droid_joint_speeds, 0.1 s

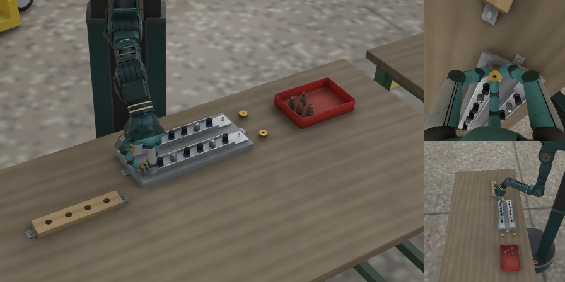R joints -4 -6 108 13 -64 161, 409 47 47, 0 0 -100, -93 -37 0, 20, tips 0 -18 152, 16 10 152, -16 9 152. Torso joints 813. Base. Camera 1784 60 1229, -77 9 -63, 8 100 4

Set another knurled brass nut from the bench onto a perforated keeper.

[0.36, 0.23, -0.23, 1.21, -0.88, -2.13, 0.85, 0.000, -0.010, 0.001, 0.016, 0.014, 0.003, -0.009, 0.015, 0.004, 0.000, 0.000, 0.000, 0.00]
